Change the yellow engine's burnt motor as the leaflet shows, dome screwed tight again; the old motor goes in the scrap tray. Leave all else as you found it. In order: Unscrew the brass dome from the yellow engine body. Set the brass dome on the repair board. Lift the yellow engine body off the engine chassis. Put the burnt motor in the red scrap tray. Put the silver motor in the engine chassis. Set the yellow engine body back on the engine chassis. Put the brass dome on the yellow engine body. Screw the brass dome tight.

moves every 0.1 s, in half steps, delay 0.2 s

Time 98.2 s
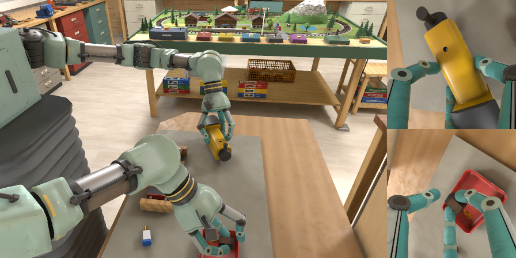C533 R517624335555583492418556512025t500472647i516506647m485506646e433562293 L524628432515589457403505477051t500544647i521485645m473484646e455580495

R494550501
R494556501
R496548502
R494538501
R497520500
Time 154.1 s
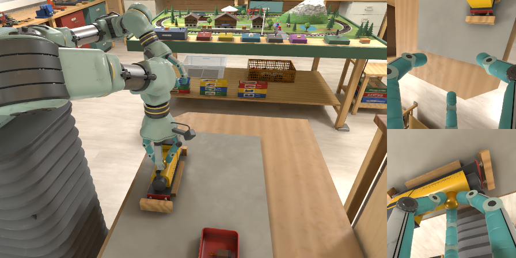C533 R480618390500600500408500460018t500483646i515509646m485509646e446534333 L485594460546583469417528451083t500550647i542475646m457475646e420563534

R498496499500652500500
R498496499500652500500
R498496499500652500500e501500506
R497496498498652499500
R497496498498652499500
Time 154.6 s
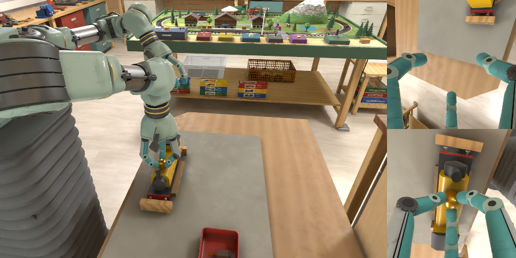C533 R480618390500600500418499558018t500483646i515508646m485509646e446535333 L485594459546583469417528451083t500550647i542475646m457475646e420563534

R498496499500648500500
R498496499500630500500
R497496498500608500500
R497496498500592500500
R497496498500580500500i482494491m514488491
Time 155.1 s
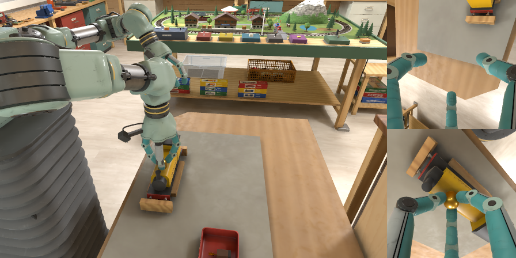C533 R480618390500600500503500600018t500483646i516508646m486509646e446534333 L485594459546583469417528451083t500550647i542475646m457475646e420563534

R497496498500562500500
R497496498500544500500
R497498498500496500500i481496491m512487492
hold
Ri481497491m512485492
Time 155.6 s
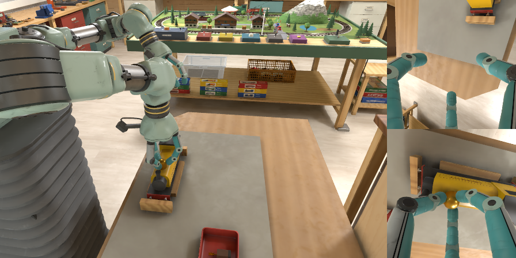C533 R480618390500600500546500589019t500483646i516507646m487510646e446535333 L485594459546583469417528451083t500550647i542475646m457475646e420563534

hold
hold
R498496499t500510495i485495492m512489492
R498494499t500504498i493498497m505495497
R498490499t500499500i501500500m499500500
R497486498t500498500i501501500m498501500
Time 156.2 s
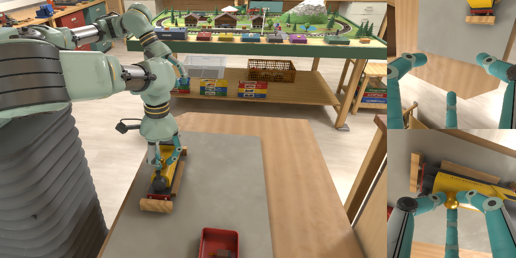C533 R480618390500600500538500592019t500483646i516508646m486510647e446535333 L485594459546583469417528451083t500550647i542475646m457475646e420563534

R497478498t500497500i502502500m497501500
R497474498t500498500m498501500
R497478498t500499500m497501500
Ri501501500
R498492499t500499500
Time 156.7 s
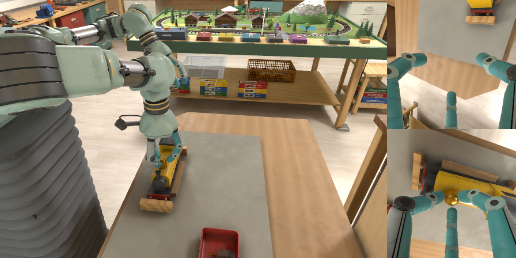C533 R480615390500600500539500592025t500479646i518510646m483511647e445533333 L485594459546583469417528451083t500550647i542475646m457475646e420563534

hold
Rt500499501i500501500
hold
R496494499t500491500i508505500m492504500
R496488499t500483500i515509500m485508500
R495474496501498498500t500476500i521512500m479512500
R496454492501496496500t500477500i521512500m479512500
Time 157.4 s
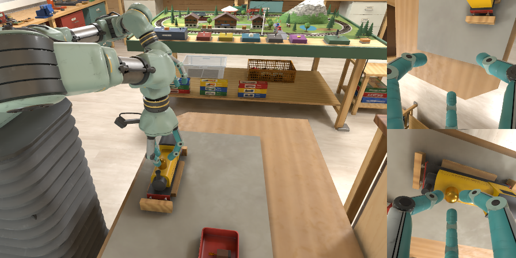C533 R480614390500600500538500592031t500476647i520512647m480512647e445532333 L485594459546583469417528451083t500550647i542475646m457475646e420563534

R488440469499490487500
R475434435498484472500
R465442398498478454500t500498500
R454458373498474444500
R449472362497474439500e413472346
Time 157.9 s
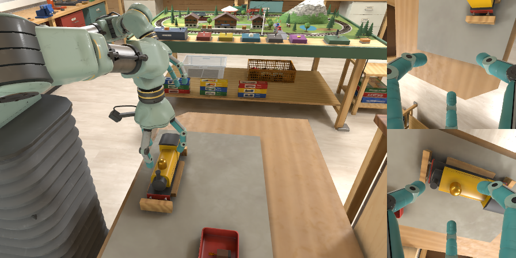C533 R479606387506600500534498594088t500447647i545526647m455526647e442526328 L485594460546583469417528451083t500550647i542475646m457475646e420563534

R447482365496476440500e414510342
R454486383495480445500e422540355
R463488407496484455500e435552382
R474490437496490468500e454544420
R484494464e474528457
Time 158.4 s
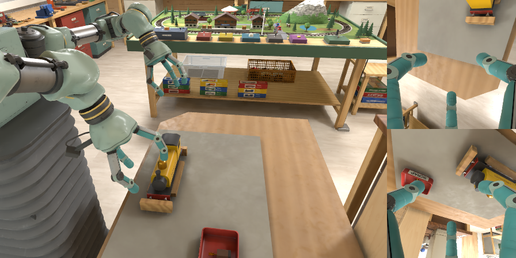C533 R472600363540591501518491598090t500447647i546526647m454527647e426521297 L485593459546583469417528451083t500550647i542475646m457475646e420563534

R492496484e490514483
Re498506496
hold
hold
hold
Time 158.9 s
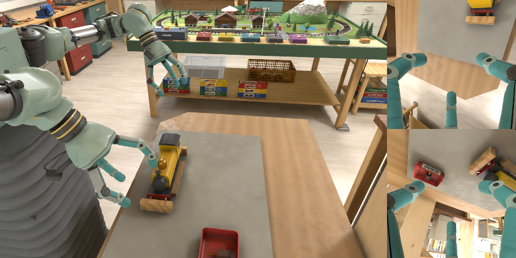C533 R469599353556583503510490599090t500447647i546526647m454527647e419527287 L485594459546583469417528451083t500550647i542475646m457475646e420563534

hold
hold
hold
hold
hold
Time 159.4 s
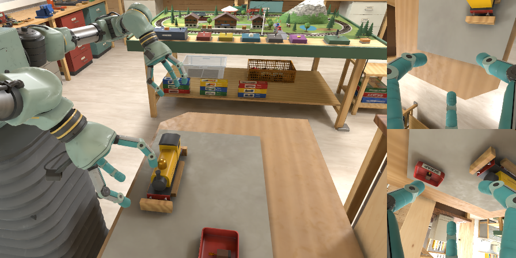C533 R469599353556583503510490599090t500447647i546526647m454527647e419526287 L485594459546583469417528451083t500550647i542475646m457475646e420563534

hold
hold
hold
hold
hold
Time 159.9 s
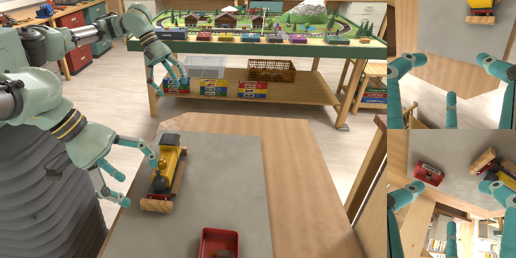C533 R469599353556583503510490599090t500447647i546526647m454527647e419526287 L485594459546583469417528451083t500550647i542475646m457475646e420563534

done
